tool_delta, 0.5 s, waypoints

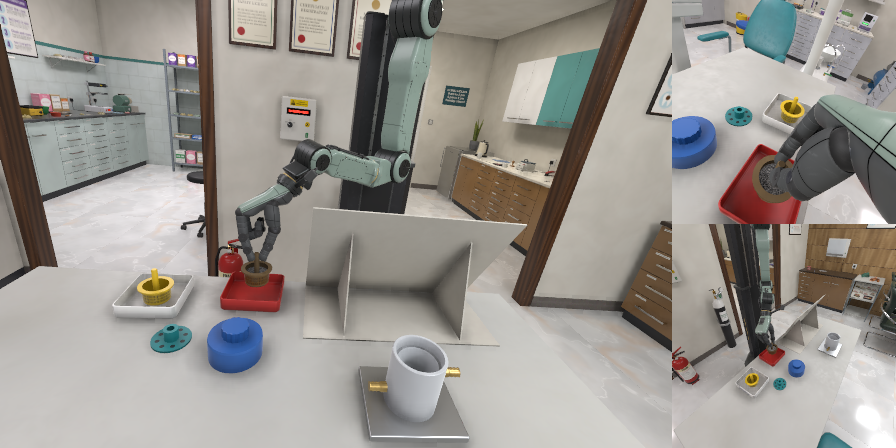R -148 332 640, 6 94 -33, -99 1 -15, 0, tips 19 41 148, 22 66 151, 8 54 76, -13 51 68. Base. Camera 445, 4 35 93, 99 -10 0

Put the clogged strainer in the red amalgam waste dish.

R493503524500500500500t502513496i502486495m500499501r500499500
